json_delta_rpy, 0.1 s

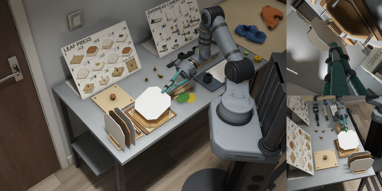R 367 -210 917, 65 66 -37, -26 -27 -93, 6. Base. Camera 376 953 2057, 6 -70 -71, -100 -9 1

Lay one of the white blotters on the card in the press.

{"arm": {"position": {"x": 1.7, "y": 2.1, "z": -8.0}, "grip": 0.00}}
